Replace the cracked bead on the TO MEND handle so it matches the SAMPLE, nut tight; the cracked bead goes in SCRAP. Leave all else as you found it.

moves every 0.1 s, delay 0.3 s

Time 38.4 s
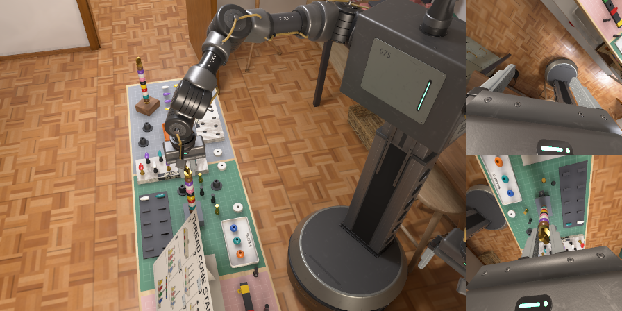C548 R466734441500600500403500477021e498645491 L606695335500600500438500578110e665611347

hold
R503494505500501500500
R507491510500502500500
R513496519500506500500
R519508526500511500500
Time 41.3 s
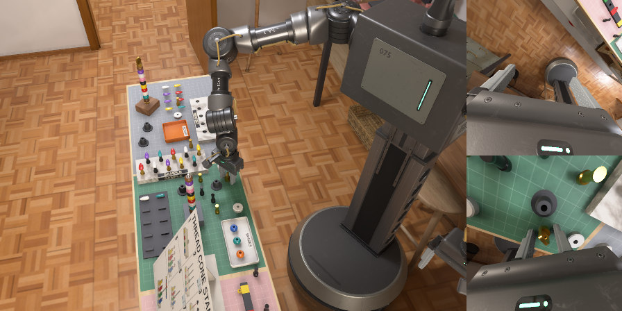C548 R495792482500600500424500565037e491683529 L606695335500600500438500578110e665611347

R500478500
R498463497e495473503
R496454493501499500500e495468501
R491447487501498500500e496466497
R487446481501498500500e497467491
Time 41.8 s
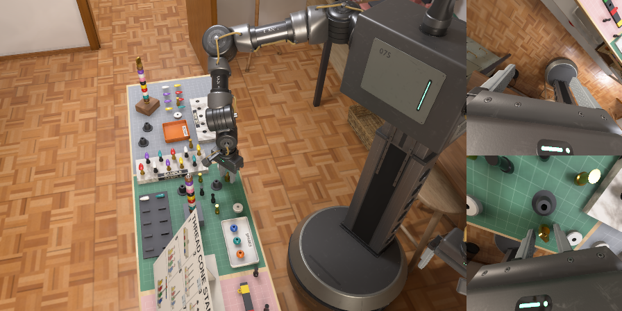C548 R495787482500600499424500565037e490678531 L605695335500600500438500578110e665611347

R482449474500498500500e498468485
R479453470500498500500e500469479
R476455466500498500500
R476457465500497500500
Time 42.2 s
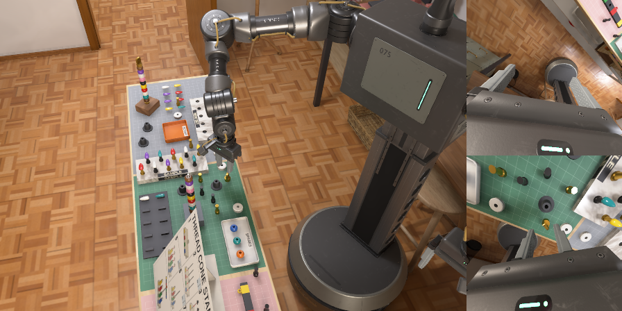C548 R491768477500600500423500564037e488665528 L606695335500600500438500578110e665611347

R476458464
R475458464500498500500
R475460464501498500500
R475462465500498500500e513471458
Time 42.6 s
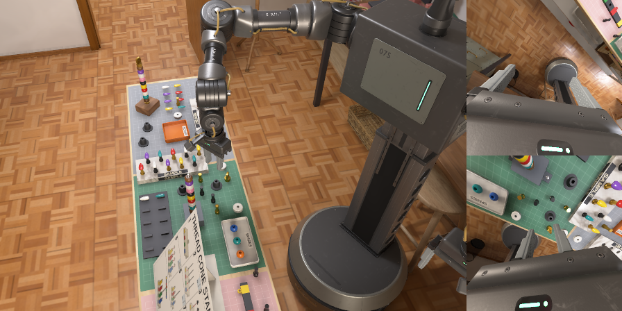C548 R482750464500600500421500561037e489654518 L606695335500600500438500578110e665611347

R478469468500498500500
R480479472
R485497479500499501500
R488513485500499501500
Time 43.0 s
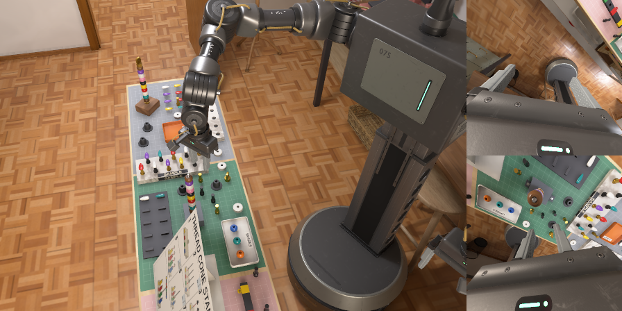C548 R472735450501600500419500559037e494645503 L605695335500600500438500578110e665611347

R493532492500498500500
R495544495500498500500
R498546498
R499540499500499501500
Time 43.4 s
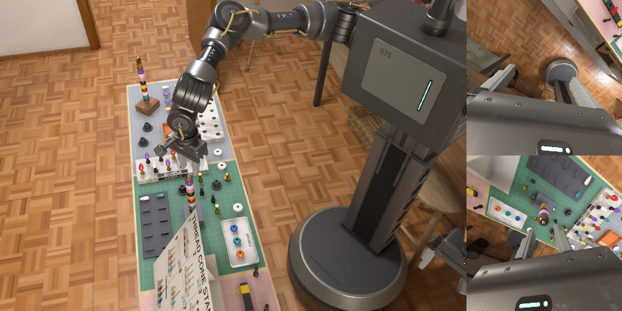C548 R467735442500600500418500558037e497648493 L606695335500600500438500578110e665611347

R500528500
R501518500
R500508500
hold
